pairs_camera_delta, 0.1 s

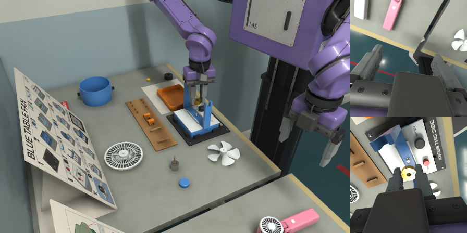R 77 -59 984, 0 79 61, 97 -15 20, 26. L 298 71 662, 0 79 61, -63 -47 61, 94. Base. Camera 668, 0 -79 -61

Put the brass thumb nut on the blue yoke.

R: position x=-1 y=+3 z=+2 rotation rx=+0.0 ry=+0.0 rz=+0.0 grip=-26 | L: position x=+0 y=+0 z=+0 | base forward=+0 left=+0 turn_left=+0.0
